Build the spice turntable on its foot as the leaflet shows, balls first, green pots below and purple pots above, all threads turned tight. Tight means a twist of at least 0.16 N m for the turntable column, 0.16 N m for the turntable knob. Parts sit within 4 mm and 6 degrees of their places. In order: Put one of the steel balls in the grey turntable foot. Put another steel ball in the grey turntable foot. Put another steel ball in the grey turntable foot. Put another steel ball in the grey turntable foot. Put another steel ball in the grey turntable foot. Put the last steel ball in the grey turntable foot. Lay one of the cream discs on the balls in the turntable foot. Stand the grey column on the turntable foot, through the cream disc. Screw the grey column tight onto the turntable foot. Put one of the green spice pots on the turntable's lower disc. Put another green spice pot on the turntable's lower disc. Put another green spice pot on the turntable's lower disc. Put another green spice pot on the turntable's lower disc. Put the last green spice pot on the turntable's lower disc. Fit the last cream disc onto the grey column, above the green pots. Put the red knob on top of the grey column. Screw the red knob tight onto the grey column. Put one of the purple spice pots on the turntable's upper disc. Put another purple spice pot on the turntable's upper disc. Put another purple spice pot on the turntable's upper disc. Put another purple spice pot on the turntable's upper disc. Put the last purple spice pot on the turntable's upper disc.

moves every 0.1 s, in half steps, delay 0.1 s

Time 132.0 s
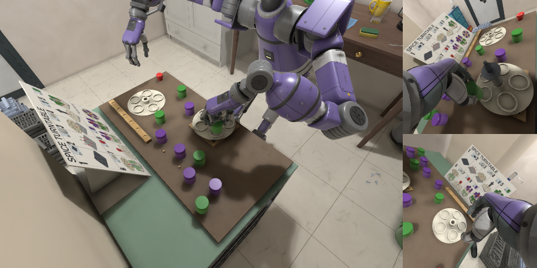C553 R437614434500600500456500410050t515514624i524579625m507579626r490541566e465579527 L511634366500600500600500497034t515478624i524430625m506429625r490458556e601616347

L500520511500502500500
L500508503
hold
hold
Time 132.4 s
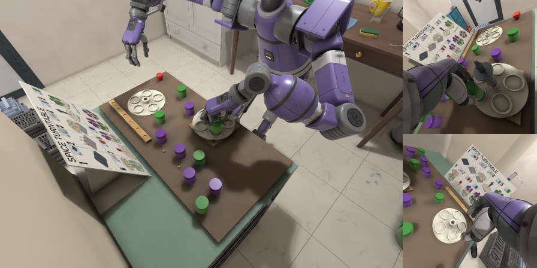C553 R437614434500600500456500410050t515514624i524579625m507579626r490541566e465579527 L511637368500600500600500496034t515478624i524430625m506429625r490458556e601619348

L499510499
L496518499
L497520500
L499516499
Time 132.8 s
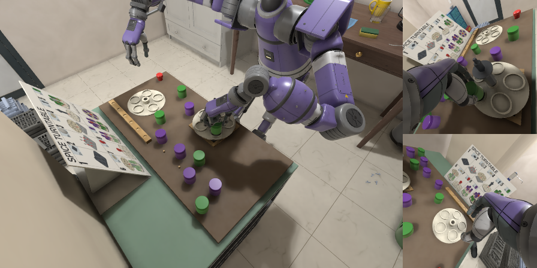C553 R437614434500600500456500410050t515514624i524579625m507579626r490541566e465579527 L510640368500600500600500496034t515478624i524430625m506429625r490458556e601619348

L500514500
L500510500
hold
L500502500t500492499i499504499m500504499r500499500
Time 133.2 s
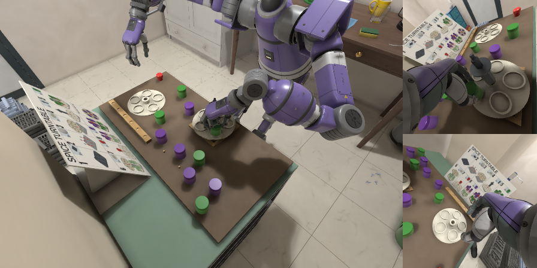C553 R437614434500600500456500410050t515514624i524579625m507579626r490541566e465579527 L510643368500600500600500496034t515478624i524430625m506429625r490458556e602621349

Lt500497500i500501500m500501500
Lt500501500i500499500m500499500r500501500
Lt500501500i500498500r500501500
Lt500502500i500498500m500498500
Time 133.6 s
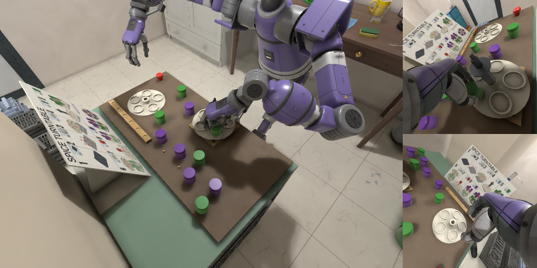C553 R437614434500600500456500410050t515514624i524579625m507579626r490541566e465579527 L510643368500600500600500496036t515480624i524429625m506428625r490458556e602621349

Lt500502500i500497500m500497500
Lt500504500i500496500m500496500
Lt500503500i500496500m500496500r500501503
Li500497500r500501505
